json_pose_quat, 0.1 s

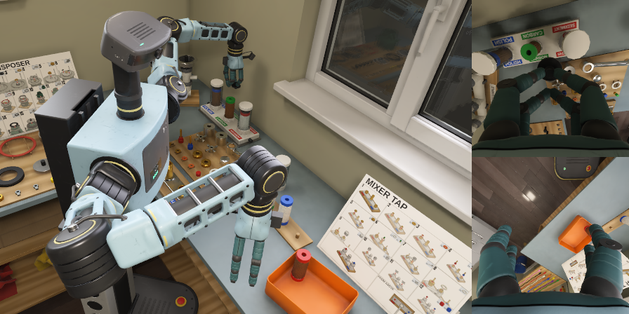R 401 -266 402, 0 0 -100, 0 100 0, 112, tips 19 -66 131, 19 66 131, -19 66 131, -19 -66 131. L 202 701 255, 0 1 -100, 55 -83 -1, 9, tips 18 11 130, 19 -14 130, -19 -5 130, -19 5 130. Base. Camera 412 -782 1061, -9 77 -63, 98 17 8
{"right": {"position": [0.401, -0.266, 0.402], "rotation": [0.001, 0.000, -1.000, 0.001], "gripper": 0.112, "thumb": [0.019, -0.066, 0.131], "index": [0.019, 0.066, 0.131], "middle": [-0.019, 0.066, 0.131], "ring": [-0.019, -0.066, 0.131]}, "left": {"position": [0.202, 0.701, 0.255], "rotation": [0.005, -0.958, -0.288, -0.001], "gripper": 0.009, "thumb": [0.018, 0.011, 0.130], "index": [0.019, -0.014, 0.130], "middle": [-0.019, -0.005, 0.130], "ring": [-0.019, 0.005, 0.130]}, "base": [0.000, 0.000, 0.000]}

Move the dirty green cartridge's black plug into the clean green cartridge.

{"left": {"position": [0.234, 0.637, 0.261], "rotation": [0.000, -0.970, -0.242, 0.000], "gripper": 0.000, "thumb": [0.018, -0.010, 0.119], "index": [0.019, 0.018, 0.112], "middle": [-0.019, 0.025, 0.108], "ring": [-0.019, -0.023, 0.109]}}
